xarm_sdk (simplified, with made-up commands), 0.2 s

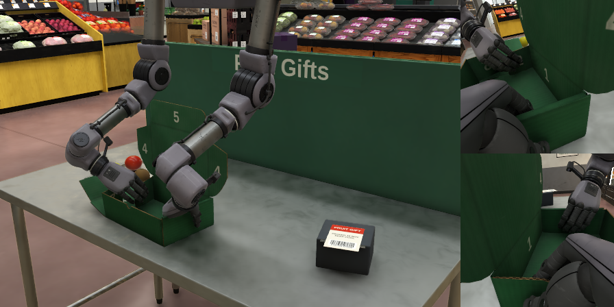R 185 -158 843, -64 9 -76, 8 100 5, 1, tips 15 36 125, 21 50 125, 5 53 125, -11 56 123, -28 47 108. L 211 92 831, -46 0 -89, 6 100 -3, 5, tips 16 -39 123, 22 -60 124, 5 -59 124, -12 -58 122, -31 -59 109. Base. Camera 1047 1014 1423, -69 -65 -31, -68 73 -2
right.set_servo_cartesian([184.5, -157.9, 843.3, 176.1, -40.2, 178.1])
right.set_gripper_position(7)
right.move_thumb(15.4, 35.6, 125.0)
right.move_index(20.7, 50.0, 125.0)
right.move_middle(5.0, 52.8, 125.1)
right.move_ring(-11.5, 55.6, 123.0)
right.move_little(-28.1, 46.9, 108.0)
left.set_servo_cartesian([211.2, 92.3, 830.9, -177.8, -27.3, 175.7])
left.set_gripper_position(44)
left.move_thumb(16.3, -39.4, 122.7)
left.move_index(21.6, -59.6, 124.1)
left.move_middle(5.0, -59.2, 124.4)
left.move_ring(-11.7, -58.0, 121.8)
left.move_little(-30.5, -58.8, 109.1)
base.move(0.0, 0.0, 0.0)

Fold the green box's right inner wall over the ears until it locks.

right.set_servo_cartesian([183.6, -158.1, 843.1, 176.2, -40.4, 178.0])
right.set_gripper_position(12)
right.move_thumb(15.4, 36.0, 124.4)
right.move_index(20.6, 50.6, 124.6)
right.move_middle(5.0, 53.6, 124.8)
right.move_ring(-11.5, 56.3, 122.7)
right.move_little(-28.8, 48.5, 108.9)
left.set_servo_cartesian([205.5, 92.5, 821.7, -177.7, -31.0, 176.5])
left.set_gripper_position(0)
left.move_thumb(16.9, -51.1, 118.5)
left.move_index(21.7, -54.6, 122.2)
left.move_middle(5.0, -58.1, 123.1)
left.move_ring(-11.9, -55.8, 121.1)
left.move_little(-31.1, -59.5, 109.1)
base.move(0.0, 0.1, 0.0)
